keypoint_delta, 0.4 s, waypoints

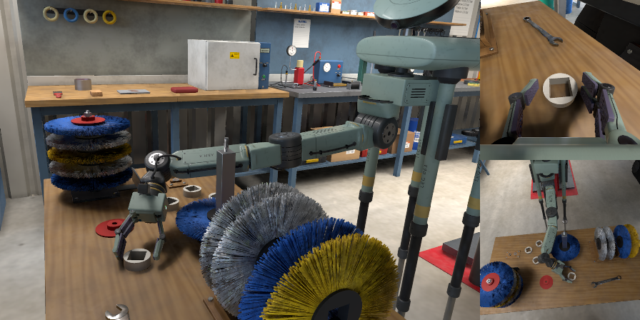R -216 473 756, -4 55 -84, -100 0 5, 76. Base. Camera 502, 1 31 95, 100 -4 0

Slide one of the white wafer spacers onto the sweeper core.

R500500500454500502546500498
